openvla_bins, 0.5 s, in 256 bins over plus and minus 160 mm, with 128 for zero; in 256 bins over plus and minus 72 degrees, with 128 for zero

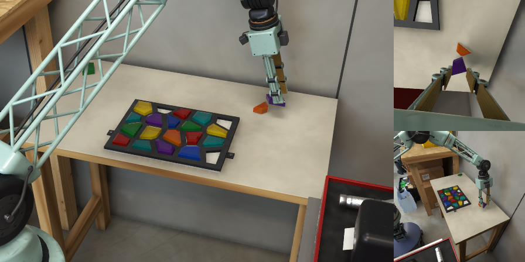R 266 -127 1837, 26 81 52, 32 -59 74, 48. Camera 1935, 2 -80 -60

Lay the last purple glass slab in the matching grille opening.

34 156 99 127 150 145 51
